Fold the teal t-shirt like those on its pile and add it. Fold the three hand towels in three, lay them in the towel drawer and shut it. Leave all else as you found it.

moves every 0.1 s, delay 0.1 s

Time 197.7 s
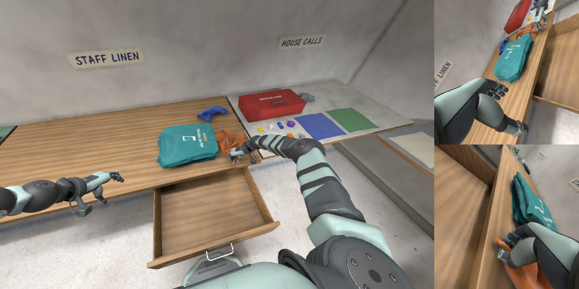C548 R527677377500600500403500526004t513536600i517551603m503554604r490554602e569586318 L408626306500600500478500403071t512502604i518419606m503419605r489419602e384538226 E485548

Rt502514494i500489497m500494499
Rt502514493r500497500
Rt502515493i500487496m500495499r500497500
Rt502516492i499486495m500494498r500497500
Rr500497500
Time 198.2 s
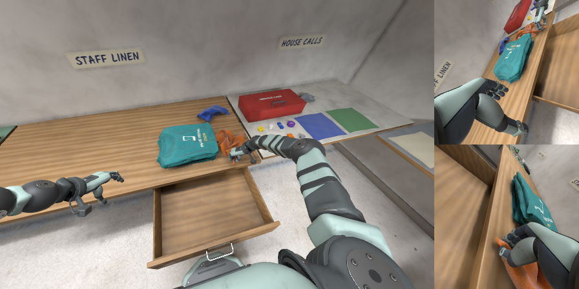C548 R527677377500600500403500526000t514538600i518550604m503551604r490551602e569586318 L408626306500600500478500403071t512502604i518419606m503419605r489419602e384538226 E485548

Rt502517492i499486495m501494498
Rr500498500
Ri500485494m501493498
Rt503518491r500498500
Ri500484494
hold
Rm500492497
R501495499t503519490i501483493r500499500
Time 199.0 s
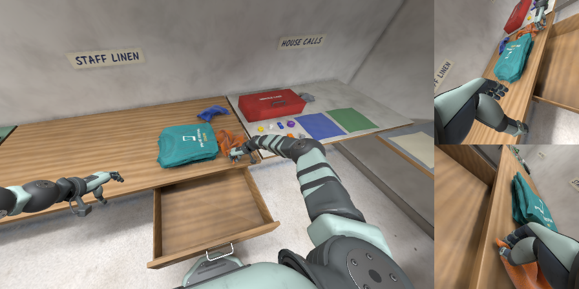C548 R527677377500600500403500526000t513538601i516550605m504550605r490546603e569586318 L408626306500600500478500403071t512502604i518419606m503419605r489419602e384538226 E485548

R502491499
R502488500r500499500
R502488499t502520490m500492497r500499499
R502488499
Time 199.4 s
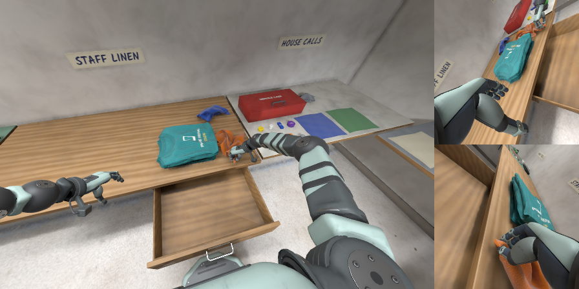C548 R527673377500600500404500526000t516538602i522548605m503548604r490545602e571583318 L408626306500600500478500403071t512502604i518419606m503419605r489419602e384538226 E485548

R502488499r500499500
R503483500500501501500t501520489
R505478500501503503500m501493497r500499500e514490497
R507476500501504503500e516488495
